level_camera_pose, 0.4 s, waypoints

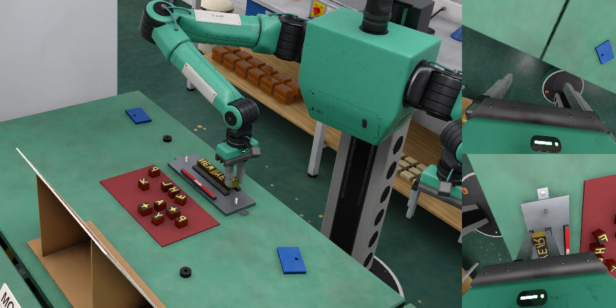R 101 1001 1504, 1 100 0, -79 1 -61, 27. L 522 822 1125, 0 100 0, -78 0 62, 110. Base. Camera 1055, 5 52 85, 100 -9 0
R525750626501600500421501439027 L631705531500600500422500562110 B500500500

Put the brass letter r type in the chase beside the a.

R525755627501600500421501439000 L630705531500600500422500562110
